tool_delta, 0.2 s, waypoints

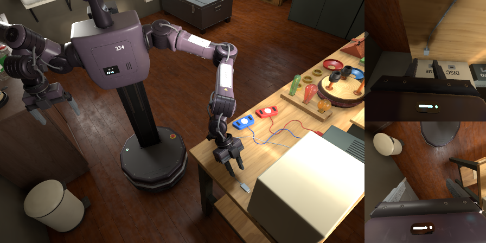R -488 532 533, 0 100 0, 96 0 28, 110. L 137 806 436, 33 83 -45, 81 -1 58, 39. Base. Camera 891, -7 75 66, 100 10 0

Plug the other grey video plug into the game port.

R501503499500500500500 L500503500500500500500 B503495500
